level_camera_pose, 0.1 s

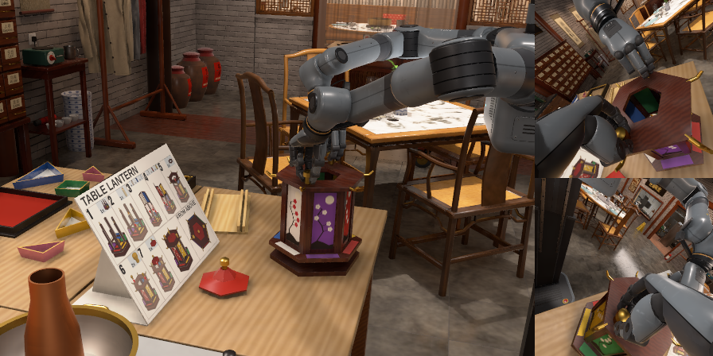R 181 451 1480, 1 100 0, 27 0 -96, 17, tips 15 29 123, 25 63 124, 6 64 124, -13 40 62. L 113 462 1321, 1 100 -1, 39 -2 -92, 10, tips 18 -35 122, 25 -61 123, 6 -61 122, -13 -41 61. Base. Camera 712, 1 33 94, 100 -3 0
R545613620501600500527500404017t500500500i500500500m500500500r500500500 L528615580501600499539498408010t500500500i500500500m500500500r500500500 B500500500

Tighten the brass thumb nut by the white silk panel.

R546613620500600500497500400003t505520494i499489497m500490496r500500497 L528614581501600499509499400000t501482493i499508497m500508497r500500497
